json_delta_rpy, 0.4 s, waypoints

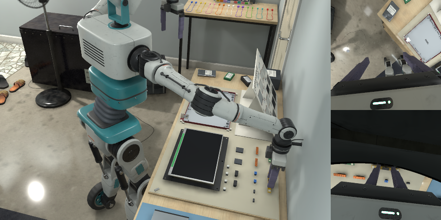R 249 -749 33, 0 0 -100, -82 -57 0, 40. L 475 119 313, 0 0 -100, 0 -100 0, 128. Base. Camera -660 -1162 1003, 53 62 -58, 77 -64 1

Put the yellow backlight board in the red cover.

{"right": {"position": {"x": -0.2, "y": 0.0, "z": -0.1}, "rotation": {"roll": 0.0, "pitch": -0.1, "yaw": 0.0}, "grip": 0.17}, "left": {"position": {"x": 0.1, "y": 0.2, "z": -0.1}}, "base": {"forward": 0.0, "left": -0.1, "turn_left": 0.0}}
